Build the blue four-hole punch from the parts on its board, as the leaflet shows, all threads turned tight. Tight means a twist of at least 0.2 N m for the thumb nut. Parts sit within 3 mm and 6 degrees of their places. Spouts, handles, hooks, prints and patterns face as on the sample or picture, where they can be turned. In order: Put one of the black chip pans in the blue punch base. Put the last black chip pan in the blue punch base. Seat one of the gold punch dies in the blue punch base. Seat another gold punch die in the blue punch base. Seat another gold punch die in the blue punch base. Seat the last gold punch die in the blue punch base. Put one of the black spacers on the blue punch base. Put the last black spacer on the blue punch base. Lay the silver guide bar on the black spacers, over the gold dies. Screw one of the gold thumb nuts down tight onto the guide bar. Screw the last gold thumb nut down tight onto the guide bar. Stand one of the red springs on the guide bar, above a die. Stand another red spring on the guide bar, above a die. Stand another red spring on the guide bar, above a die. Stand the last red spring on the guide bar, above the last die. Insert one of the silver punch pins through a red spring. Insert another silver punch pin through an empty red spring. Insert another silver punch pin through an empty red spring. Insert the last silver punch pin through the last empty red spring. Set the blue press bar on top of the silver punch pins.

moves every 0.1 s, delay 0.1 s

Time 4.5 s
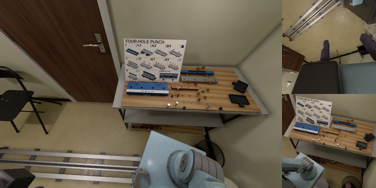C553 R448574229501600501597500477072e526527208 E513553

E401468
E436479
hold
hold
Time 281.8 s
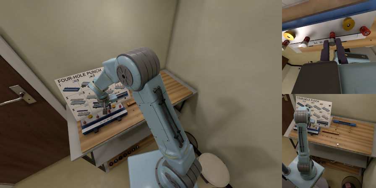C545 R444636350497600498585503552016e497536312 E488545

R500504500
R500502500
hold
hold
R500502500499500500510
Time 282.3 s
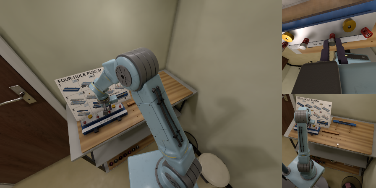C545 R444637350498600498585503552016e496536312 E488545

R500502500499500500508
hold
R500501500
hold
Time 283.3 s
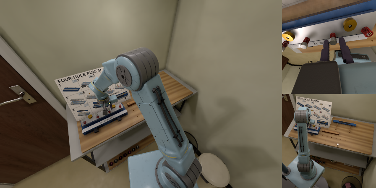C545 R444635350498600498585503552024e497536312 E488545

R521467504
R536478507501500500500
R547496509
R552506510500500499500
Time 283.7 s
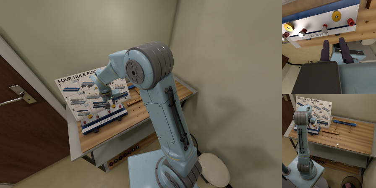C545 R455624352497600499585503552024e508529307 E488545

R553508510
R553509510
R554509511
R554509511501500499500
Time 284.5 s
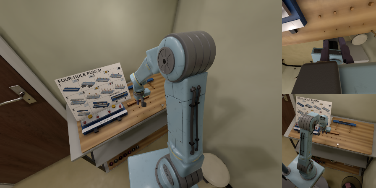C545 R499631360499600499585502552024e524525307 E488545

R552509510500500499500
R552509510e513503507
R550509510501500499500e513503508
R543508508
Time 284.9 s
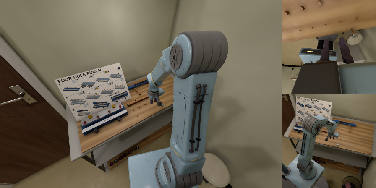C545 R525636365499600499585501552024e533526311 E488545

R535506506
R522506504
R511507502
R503505501
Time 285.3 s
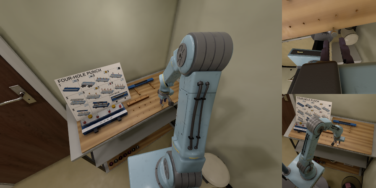C545 R537638367500600500585500552024e537527313 E488545

hold
hold
hold
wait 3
R499506500
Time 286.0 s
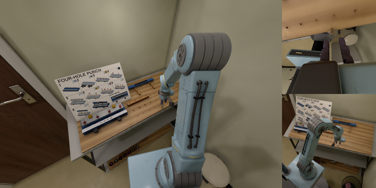C545 R538640367500600500585500552024e537527314 E488545

R499513499
R500517500
R500516500
R500511500
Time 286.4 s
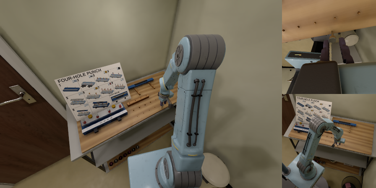C545 R538645367500600500585500552024e537529318 E488545

R500505500
hold
hold
R500500500500500500476
hold
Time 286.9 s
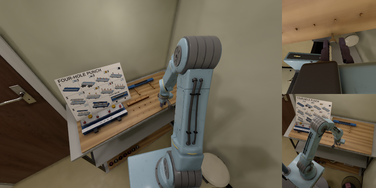C545 R538647367500600500585500552024e537531320 E488545

hold
hold
hold
hold
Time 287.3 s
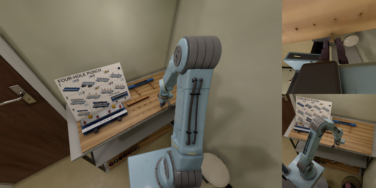C545 R538647367500600500585500552016e537531320 E488545

hold
hold
R500493500
R499484500
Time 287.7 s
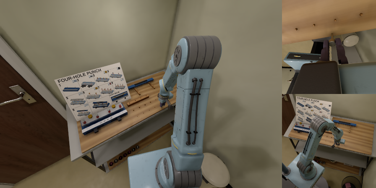C545 R538647367500600500585500552016e537531320 E488545

R494473499
R486466499
R470472498
R457483496
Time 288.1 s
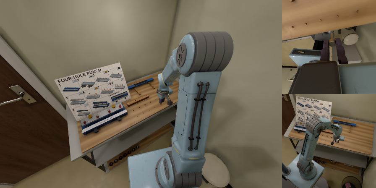C545 R533635367500600500585500552016e536526312 E488545

R450491496
R449493495
R450494495499500501500
R450494495
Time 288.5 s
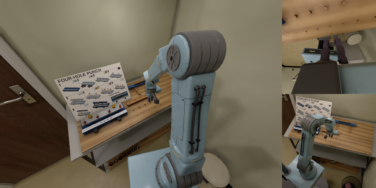C545 R509630364500600500585501552016e527525308 E488545

R449493496
R449493496
R450494495500500501500
R449494495
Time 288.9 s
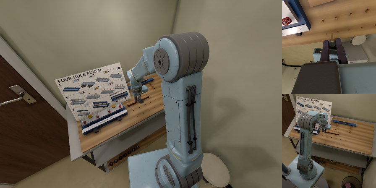C545 R487627363499600499585501552016e519527308 E488545

R450494495
R454494495
R460495496499500501500
R468497497
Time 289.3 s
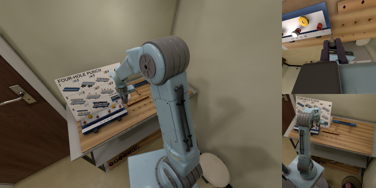C545 R469625361499600499585502552016e512529309 E488545

R480500499
R490502499
R496502500
hold
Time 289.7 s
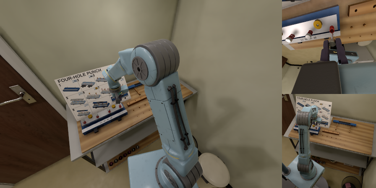C545 R461625360498600498585503552016e508531310 E488545

hold
hold
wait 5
R501504500
R501509500
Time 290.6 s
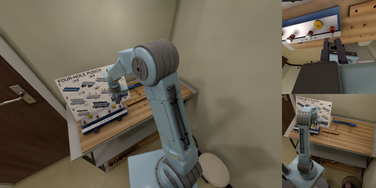C545 R461626360498600498585503552016e507531311 E488545

R500512500
R500513500
R500513500
R500511500
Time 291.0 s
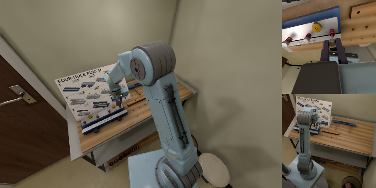C545 R461631360498600498585503552016e506532312 E488545

R500507500
R500505500
hold
hold
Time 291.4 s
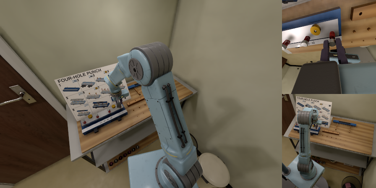C545 R461634360498600498585503552016e505533314 E488545

hold
R500504500
R500507500
R500507500
R500505500
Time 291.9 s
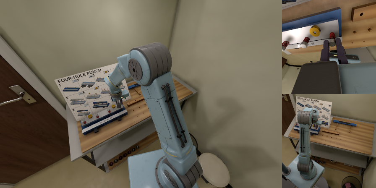C545 R461635360498600498585503552016e504534315 E488545

R500503500
hold
hold
R500501500500500501510
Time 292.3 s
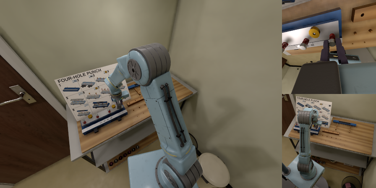C545 R461637360498600499585502552016e504534315 E488545

R500501500500500501508
hold
hold
hold
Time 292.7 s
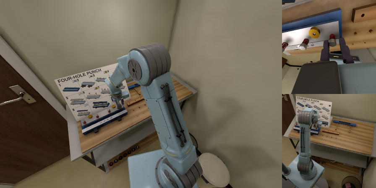C545 R461637360497600499585503552024e504534315 E488545

hold
R499499499
R499498499
R499492499
R500485501500501500500
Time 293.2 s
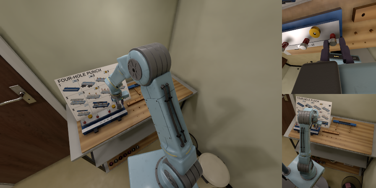C545 R461636360497600499585503552024e505534314 E488545

R505474505500503499500
R512468511500507499513
R524478521500514499500
R533494530500520499500
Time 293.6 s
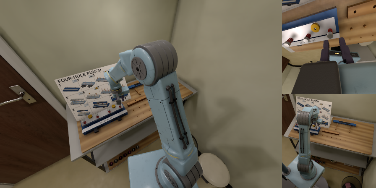C545 R464625363498600499589502545030e509531312 E488545

R537505533500522498500
R538508533501522498500
R538510534501522498500
R536511534501522499500
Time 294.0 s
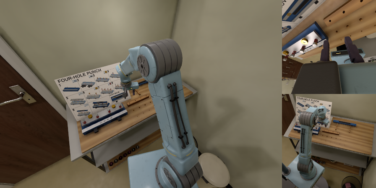C545 R479626376500600500599500517037e511532316 E488545

R534511536501523499500
R531511539502524498500
R525511542502524498500
R520511545502524499500
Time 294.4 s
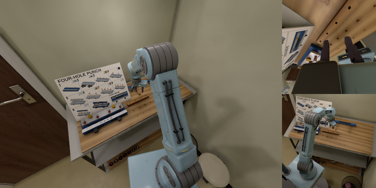C545 R494631392502600501598498482037e512538325 E488545

R514512547502524499500
R508512548502524499500
R502511550502523499500
R498510549502522499500
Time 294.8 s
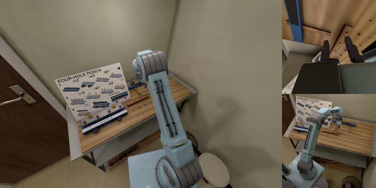C545 R500635412504600502585498448037e510550339 E488545

R496509545502520499500
R496509542503519500500
R497508537503517500500
R497506532502514500500
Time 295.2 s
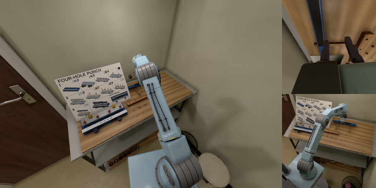C545 R499640435507600504562499422037e507575356 E488545

R497506522502509500500
R499508512501505500500
R500504504
R500502501
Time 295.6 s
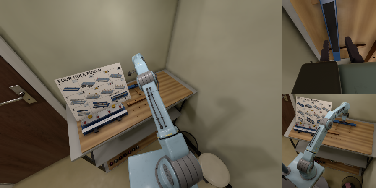C545 R498642442508600504552500415037e508585361 E488545

R499500500
hold
hold
hold
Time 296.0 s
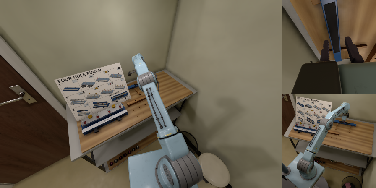C545 R498643443507600504552500415037e508586361 E488545

hold
R500507501
R500514501
R500518501
R500516500
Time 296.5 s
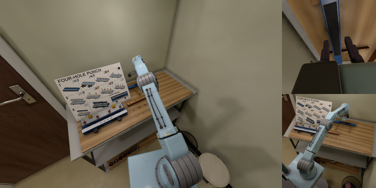C545 R498648443507600504552500415037e507588361 E488545

R500512499
R500506499
R501502500
hold
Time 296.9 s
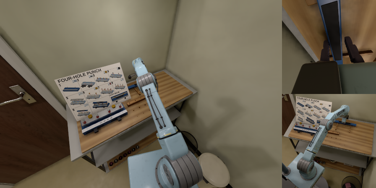C545 R498651443507600504552500415037e507588361 E488545

R500500500500500500463
hold
R500500500
hold
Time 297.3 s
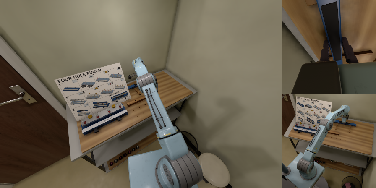C545 R498651443507600504552500415030e507588361 E488545

hold
hold
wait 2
R500493500
R501485499
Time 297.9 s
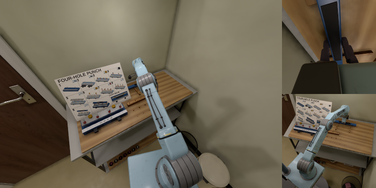C545 R498651443507600504552500415030e507588362 E488545

R505474490
R510470480
R515475472
R518487467
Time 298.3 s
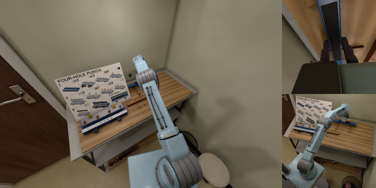C545 R500642439507600505552500415030e507577357 E488545

R518493462
R519492457
R517491453
R508490450
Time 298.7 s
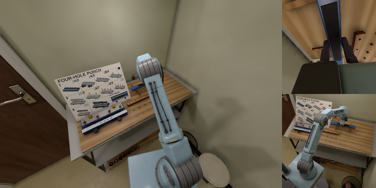C545 R508638422507600505552501415030e509557345 E488545

R495490451499500499500
R483490454
R472490458
R464491463
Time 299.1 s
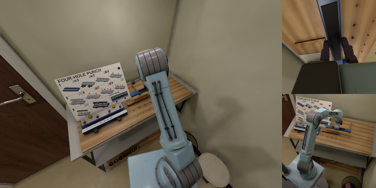C545 R507634401507600505552500414030e508542329 E488545

R459492467
R457492469
R457491469
R458492469
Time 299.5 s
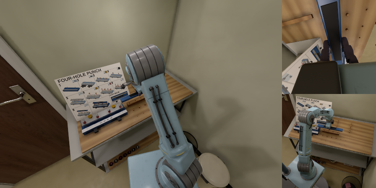C545 R491631386507600504552500414030e501537317 E488545

R458492470
R458491469
R458492469
R459492469
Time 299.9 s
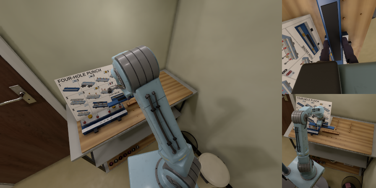C545 R472628372507600504552500414030e496534307 E488545

R458492469
R458492469
R459493470500499500500
R460493470
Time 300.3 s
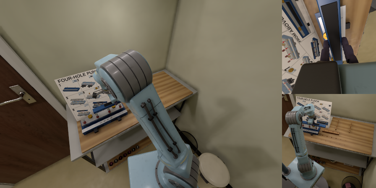C545 R451624357508600504552500414030e489534297 E488545

R464499473
R474510481
R485517489
R494514495
